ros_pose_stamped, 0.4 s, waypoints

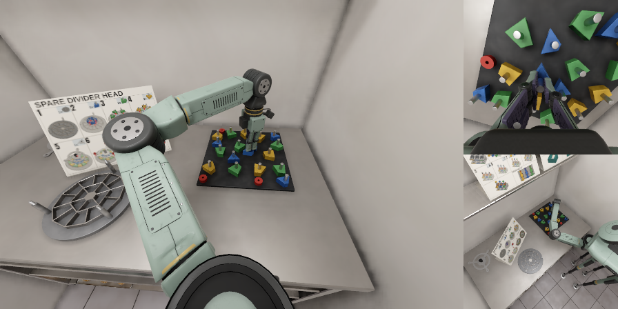R 729 -89 101, 1 0 -100, 93 37 1, 10. Base. Camera 239 -2 508, 73 -2 -68, -2 -100 0
pose: {position: {x: 0.7294, y: -0.0894, z: 0.1007}, orientation: {x: 0.563, y: 0.826, z: 0.001, w: 0.004}}
gripper: {position: 0.0102}
base: {forward: 0.0000, left: 0.0000, turn_left: 0.000}

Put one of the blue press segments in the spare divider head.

pose: {position: {x: 0.7077, y: -0.0058, z: 0.1341}, orientation: {x: 0.563, y: 0.827, z: -0.002, w: 0.000}}
gripper: {position: 0.0060}
base: {forward: 0.0000, left: 0.0009, turn_left: 0.000}
